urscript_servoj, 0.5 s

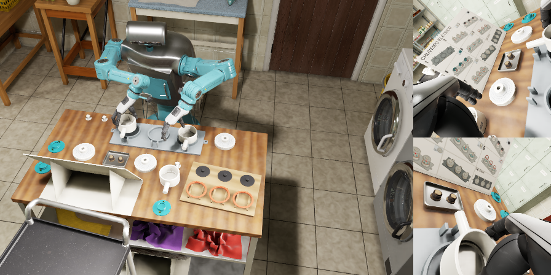R joints 124 -15 -81 61 61 -114 103, 604 77 86, 0 0 -100, 81 -59 0, 87, tips 15 -2 125, 21 101 125, 4 98 126. L joints -15 126 47 82 123 -61 -9, 640 354 153, 0 0 -100, -90 44 0, 96, tips 16 12 123, 21 -106 124, 4 -106 125. Torso joints 82. Base. Camera 1770 939 1418, -65 -24 -72, -37 93 2
servoj([2.1714, -0.2655, -1.4063, 1.0666, 1.0697, -1.9820, 1.7958]) # right
rq_move(24) # right
set_thumb([0.015, -0.002, 0.125]) # right
set_index([0.021, 0.101, 0.125]) # right
set_middle([0.004, 0.098, 0.126]) # right
servoj([-0.2663, 2.1969, 0.8134, 1.4230, 2.1460, -1.0562, -0.1617]) # left
rq_move(0) # left
set_thumb([0.016, 0.012, 0.123]) # left
set_index([0.021, -0.106, 0.124]) # left
set_middle([0.004, -0.106, 0.125]) # left
set_torso([0.082])
set_base([0.000, 0.000, 0.0000])

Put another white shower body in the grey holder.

servoj([2.1911, -0.3015, -1.4419, 1.0216, 1.1087, -1.9733, 1.8350]) # right
rq_move(64) # right
set_thumb([0.017, 0.025, 0.127]) # right
set_index([0.020, 0.082, 0.128]) # right
set_middle([0.004, 0.090, 0.126]) # right
servoj([-0.2630, 2.1951, 0.8138, 1.4247, 2.1457, -1.0579, -0.1608]) # left
set_thumb([0.015, 0.013, 0.123]) # left
set_base([0.000, 0.000, -0.0001])
